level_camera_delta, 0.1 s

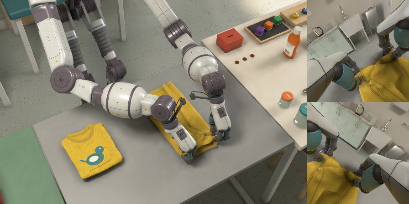R 127 1403 838, 4 100 4, 60 1 -80, 0, tips 22 53 151, 30 72 155, 6 70 153. L 266 1404 928, -5 100 0, -48 -2 88, 0, tips 25 -52 151, 31 -75 155, 6 -70 154. Base. Camera 1432, -1 78 62, 100 1 0

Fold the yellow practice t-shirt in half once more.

R498487502500500500500t503525488i499480491m500492497 L498487502500500499500t501475489i498523491m500508496 B500500500
